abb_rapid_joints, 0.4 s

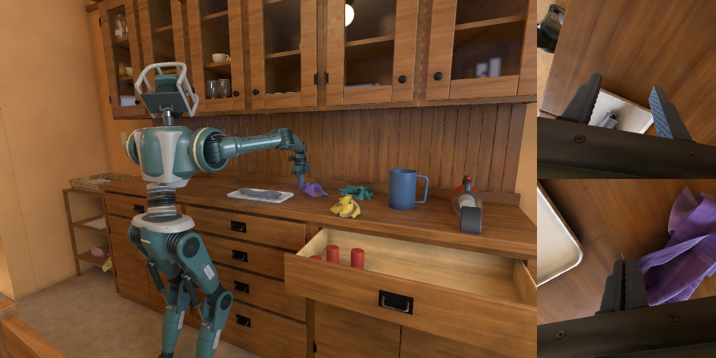R joints 98 39 -116 59 -73 67 -63, 618 -339 241, 15 5 -99, 97 -19 14, 2. L joints 86 33 -76 107 90 -102 2, 421 105 329, 0 0 -100, 95 30 0, 56. Torso joints 437. Base. Camera -829 -1048 599, 83 53 -20, 53 -85 -3
T_ROB_R: MoveAbsJ [98.3,39.4,-116.0,58.8,-72.8,66.8,-63.4], vmax, fine, tool0;
T_ROB_R: g_MoveTo 2.0;
T_ROB_L: MoveAbsJ [86.3,33.1,-76.4,107.5,90.4,-101.7,1.6], vmax, fine, tool0;
T_ROB_L: g_MoveTo 55.8;
Set_torso [437.0];
Set_base [0.0,0.0,0.0];

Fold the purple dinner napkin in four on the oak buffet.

T_ROB_R: MoveAbsJ [105.6,56.5,-114.4,78.5,-75.4,60.0,-59.1], vmax, fine, tool0;
T_ROB_R: g_MoveTo 3.2;
T_ROB_L: MoveAbsJ [86.3,33.1,-76.4,107.5,90.3,-101.7,1.6], vmax, fine, tool0;
